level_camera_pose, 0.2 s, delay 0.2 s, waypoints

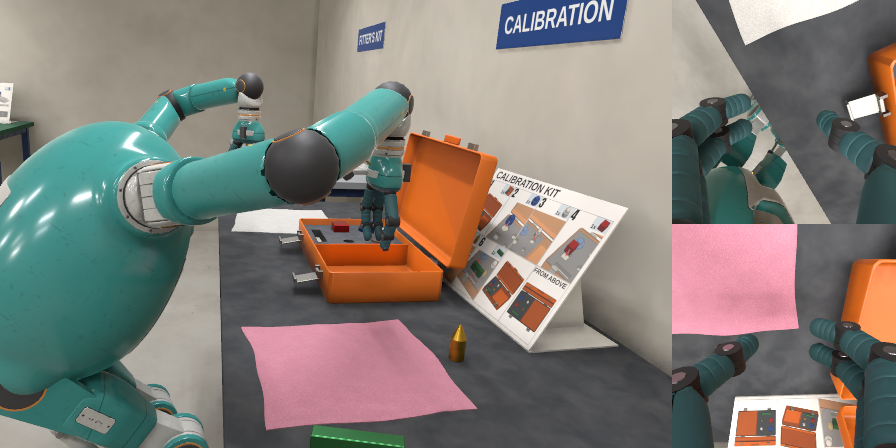R 95 262 935, 0 100 1, -27 -1 96, 41, tips 0 -30 145, 12 29 146, -12 29 147. L -224 260 1468, 0 100 0, 96 0 -28, 53, tips 0 36 145, 12 -34 147, -12 -34 146. Base. Camera 441, 2 25 97, 100 -7 0
R524565484500600501473499596041t500500500i500500500m500500500 L444565617500600500596500472053t500500500i500500500m500500500 B500500500

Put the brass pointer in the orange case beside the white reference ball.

R524566484500600501473499596040 L444565617500600500596499472054i500499500m500499500 B514558421
